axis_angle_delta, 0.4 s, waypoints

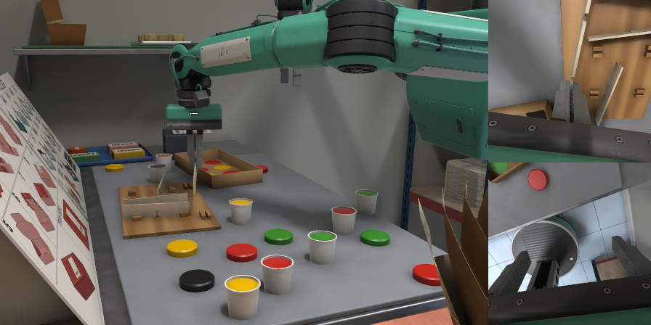R 414 -284 239, 0 0 -100, 0 -100 0, 110. L 692 -5 91, 0 0 -100, 99 -10 0, 2. Base. Camera 770 993 332, -17 -96 -23, -98 18 0

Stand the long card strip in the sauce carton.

right position: 0.0 0.0 0.0
left position: -1.1 -3.1 1.1; rotation: 0.00 0.00 -1.00 25.8; gripper: 0.0
base: 0.0 0.0 0.0
